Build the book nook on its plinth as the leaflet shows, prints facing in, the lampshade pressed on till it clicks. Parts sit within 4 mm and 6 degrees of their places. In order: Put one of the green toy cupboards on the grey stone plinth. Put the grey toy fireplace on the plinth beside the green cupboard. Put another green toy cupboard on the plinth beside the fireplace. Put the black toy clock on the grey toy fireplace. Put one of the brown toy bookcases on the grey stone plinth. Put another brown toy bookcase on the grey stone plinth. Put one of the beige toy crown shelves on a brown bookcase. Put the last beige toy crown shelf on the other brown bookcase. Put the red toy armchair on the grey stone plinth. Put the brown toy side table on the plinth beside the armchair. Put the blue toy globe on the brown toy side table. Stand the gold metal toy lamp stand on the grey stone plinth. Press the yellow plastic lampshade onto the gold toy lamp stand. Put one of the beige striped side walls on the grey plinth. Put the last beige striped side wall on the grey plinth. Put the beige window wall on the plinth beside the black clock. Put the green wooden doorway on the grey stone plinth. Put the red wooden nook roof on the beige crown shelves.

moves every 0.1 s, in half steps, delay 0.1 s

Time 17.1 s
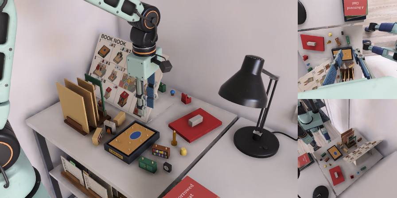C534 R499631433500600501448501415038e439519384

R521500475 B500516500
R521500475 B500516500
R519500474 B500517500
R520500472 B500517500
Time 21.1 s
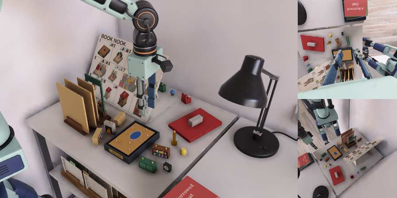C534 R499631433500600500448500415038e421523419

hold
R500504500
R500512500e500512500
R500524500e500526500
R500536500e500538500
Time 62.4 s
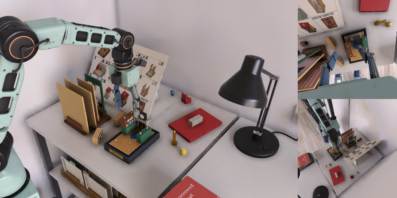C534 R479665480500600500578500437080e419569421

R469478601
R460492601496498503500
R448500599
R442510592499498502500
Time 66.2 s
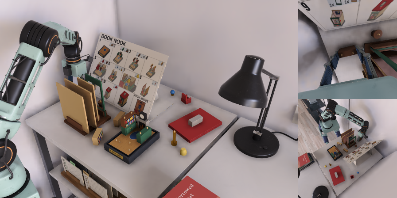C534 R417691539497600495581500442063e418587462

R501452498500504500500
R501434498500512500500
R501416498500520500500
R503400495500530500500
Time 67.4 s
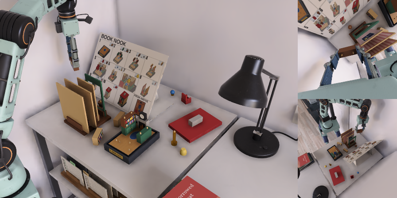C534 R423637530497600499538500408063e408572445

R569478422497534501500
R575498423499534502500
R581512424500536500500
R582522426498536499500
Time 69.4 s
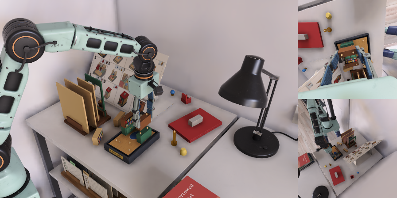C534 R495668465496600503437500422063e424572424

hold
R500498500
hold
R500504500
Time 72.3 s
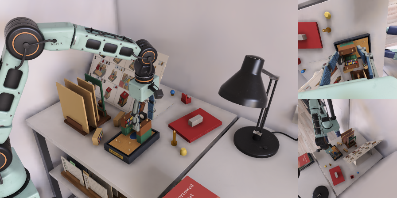C534 R494669464495600504437500422073e421572428

R458468482501454498500
R451484481503436499500
R449490482504430497500
R449496482504432495500
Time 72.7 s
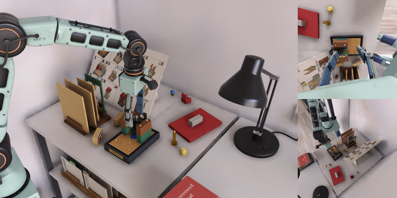C534 R486661461496600504463502407073e412567423

R449504487507434495500
R450510489507434495500
R450514494508432493500
R452520499508434493500
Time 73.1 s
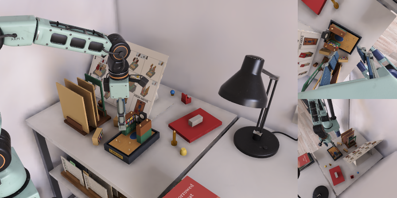C534 R475661457498600507513508401073e401563417

R455524501506434492500
R458528504507434490500
R459530507508434488500
R460530510506436487500
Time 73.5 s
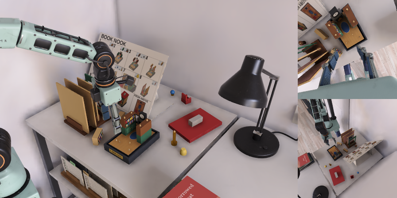C534 R465667458500599512559510420073e393562414

R462532515506436487500
R463530518506436487500
R464528520504436487500
R462528528503448488500
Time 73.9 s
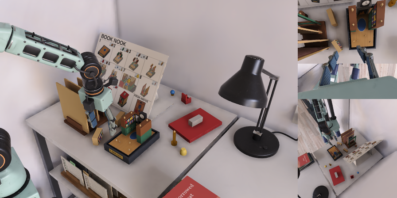C534 R456673461502598518590506457073e387561412

R462530537502470492500
R467528535502486496500
R481528522
R493520510
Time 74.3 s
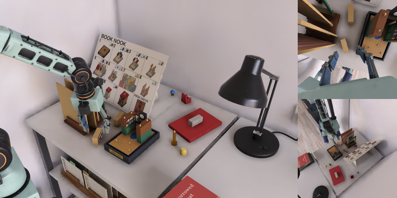C534 R448680468504598520599500483073e386561413

R498510504
R499502502
hold
hold
R500512500500500500466
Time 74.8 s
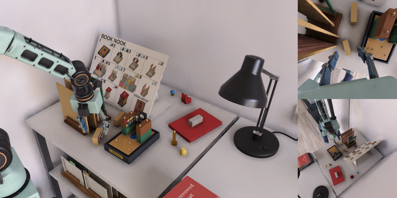C534 R448683469503598520599500483073e388561414

R500526500502502501500
R499536502
R500536500
R500530500
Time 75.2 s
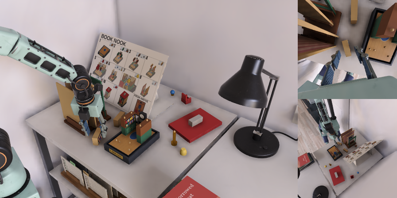C534 R448687469503598521598501482049e391562415

R500520500
R500510500
hold
hold
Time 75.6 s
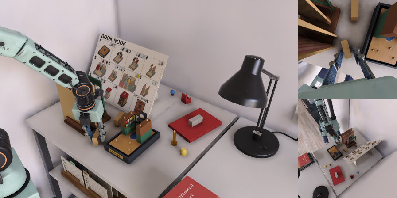C534 R448692469503598521598501482039e395562417

R500500500500500500461
hold
hold
hold
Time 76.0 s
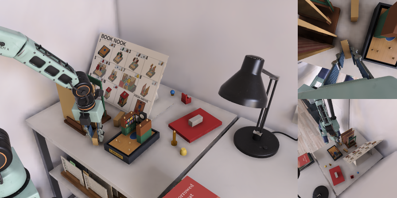C534 R448692469503598521598501482022e395562417

hold
hold
R500498500
R500486500
R503470499
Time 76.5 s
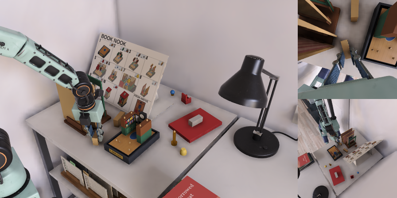C534 R447692469503598521598501482021e395562417

R510454494498508499500
R520442490498516499500
R533430491499524502500
R545420499499532502500
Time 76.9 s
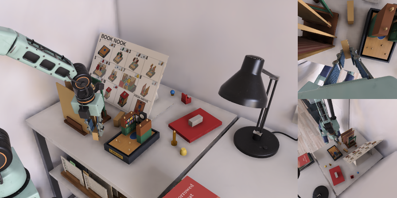C534 R450683468505598520597500476021e389561414

R551420513500534500500
R557426525500534500500
R564440528500534500500
R574452527500532500500
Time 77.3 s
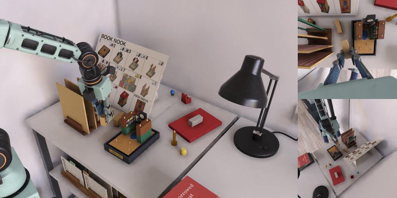C534 R460666470509598518588501453021e387561413

R569474518501522498500
R559492511501514498500
R538506505
R519514502501502498500
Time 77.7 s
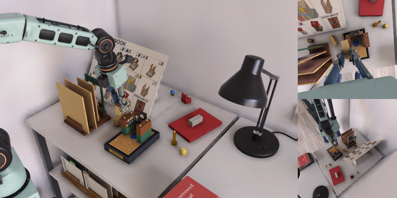C534 R475659474512598516579501438021e397562417

R506512501
hold
R500500500
hold
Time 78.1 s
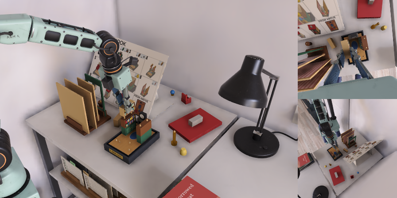C534 R477661474513598516578500438021e399563418

R500500500
R500506500
R500512500
R500514500503502499500
R500512500
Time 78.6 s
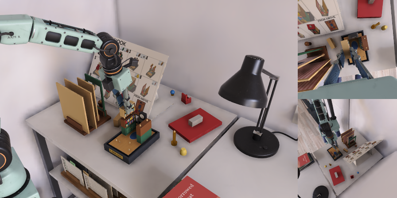C534 R478663475513598516578500437021e399563419

R500508500500500500500
R500508500
R500508500
R500508500
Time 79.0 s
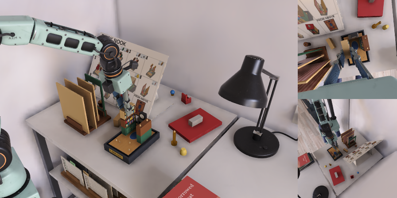C534 R477665474513598517578500437021e400563419

hold
hold
hold
R500500500500500500517
hold
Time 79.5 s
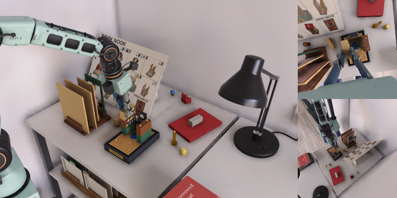C534 R477666475513598517578500437021e400563419

hold
hold
hold
hold
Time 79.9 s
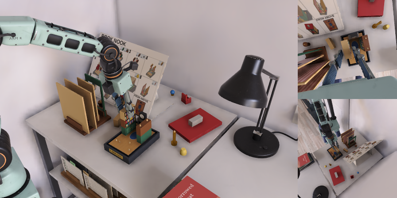C534 R477666475513598517578500437038e400563419

R500492500
R500474500
R495458506
R488448516497500501500
R475460539494496504500
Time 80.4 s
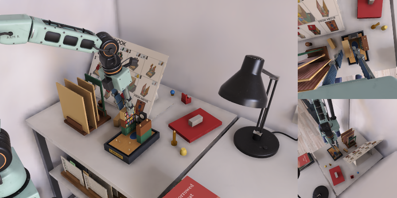C534 R477660475513598517578500437038e398563418

R460482565490490506500
R456518574488484507500
R464550569488482507500
R479572558487482509500
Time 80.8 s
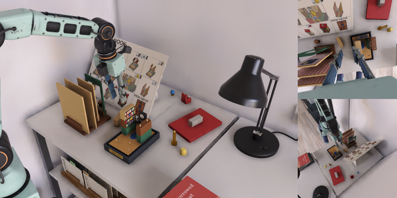C534 R470657487509599511582499443038e401564422

R493584548489482510500
R503582535490484506500
R506570525493486505500
R504552515496492503500
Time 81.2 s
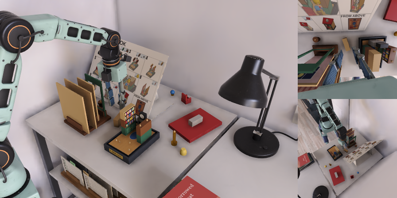C534 R467674497501600502589500454038e414570434

R503542508
R501524503
hold
hold
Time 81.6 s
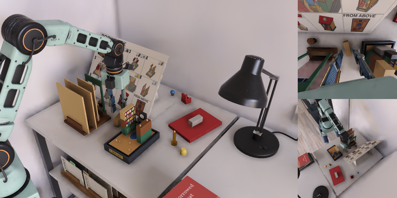C534 R468683500500600500590500457038e419574439

hold
R500500500
R500502500
R500514500
R500526500
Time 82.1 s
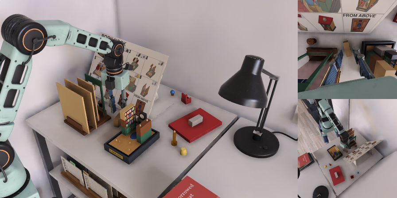C534 R468683500500600500590500457038e418573439

R500536500
R500538500
R501530498
R501520498
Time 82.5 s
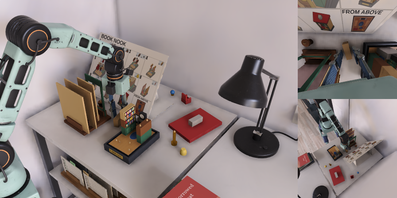C534 R468690500500600500590500457038e421575441

R500510500
hold
hold
hold
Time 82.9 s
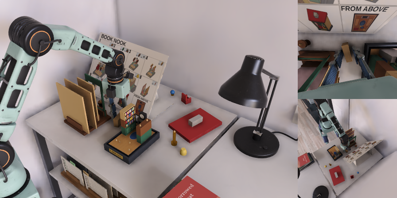C534 R468693499500600500590500457038e421576441

R500500500500500500462
hold
hold
hold
hold
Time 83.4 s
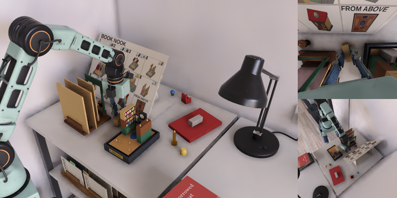C534 R468693499500600500590500457021e421576441

hold
R500490500
R500476500
R501458498
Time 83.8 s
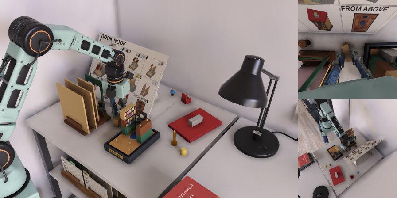C534 R468692499500600500590500457021e421576441

R501442498500504500500
R503422495499508502500
R507408490499508502500
R513402482500510500500
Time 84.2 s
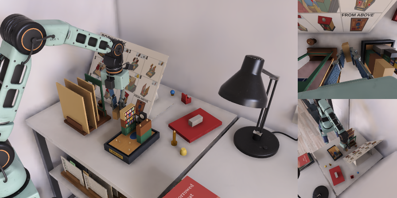C534 R468680499500600500589500454021e417573438

R519400474500510500500
R525410461499510502500
R535422446499510502500
R544448430500510500500
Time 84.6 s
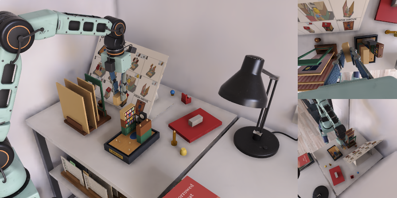C534 R472659493500600500585500448021e412569432

R554480420500510500500
R560506416498510499500
R561524423498510499500
R559530437498510499500
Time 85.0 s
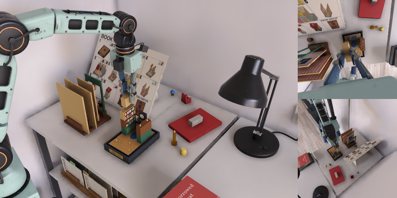C534 R483653477500600501581501442021e413568426

R551532454500508500500
R537528469
R521528484
R508520493498502499500
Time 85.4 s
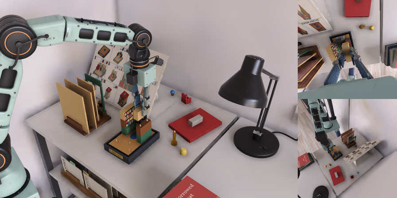C534 R494659466499600501578501437021e419570426

hold
hold
hold
R500506500
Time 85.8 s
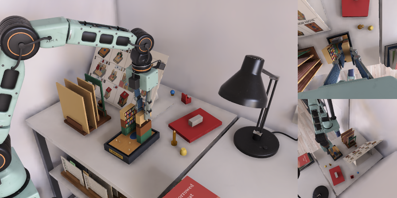C534 R495662465500600500577500437021e420570426

R500512500501498498500
R500514500
R500510500
R500510500
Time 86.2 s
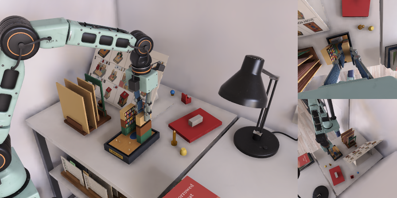C534 R495664465500600500578500438021e420570426

R500508500
R500508500
R500508500
hold
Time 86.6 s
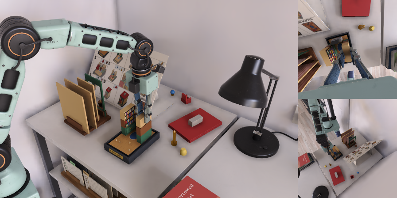C534 R495666465500600500578500437021e420571426

R500502500
hold
hold
R500502500500500500510
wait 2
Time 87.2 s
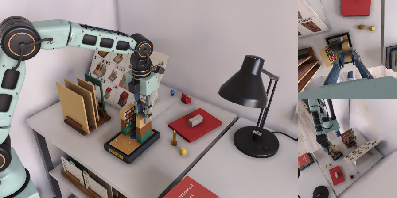C534 R495666465500600500578500437021e420571426

hold
R500488500
R500470500
R504450506502506501500
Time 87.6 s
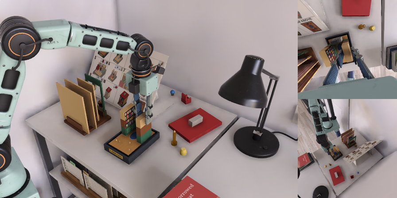C534 R495666465500600500578500437031e420571426

R511436514502520501500
R522432528505534504500
R532440544512548508500
R546454557517558510500
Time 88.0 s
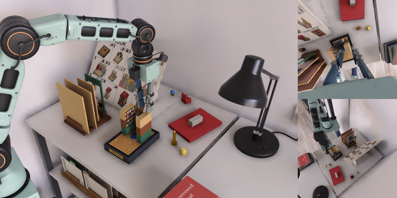C534 R497653468500600502569502427031e420571427

R552472563517558510500
R557494567516560512500
R559516566517560515500
R557532556515554516500
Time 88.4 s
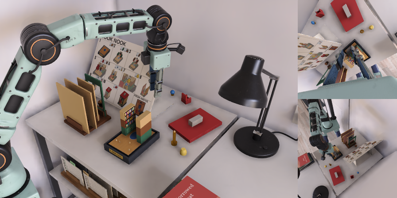C534 R508646481495599515531516406031e432579433

R551538547513550515500
R539538539512540512500
R525532526509526509500
R514522513505514503500
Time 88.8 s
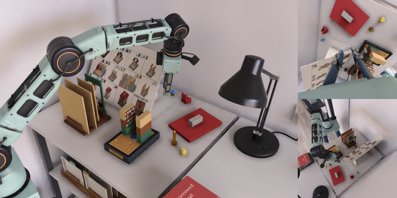C534 R518653492492596526494526404031e444591438

R506510505
hold
R500498500500500500500
R500500500
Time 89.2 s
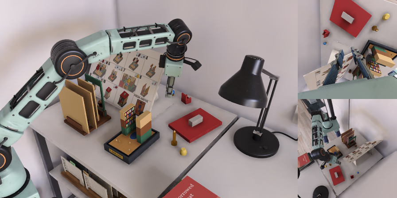C534 R520656494492595529487528405031e445592438

hold
hold
R499500502 B500499500
R496500503 B500498500
R494500504 B501496500
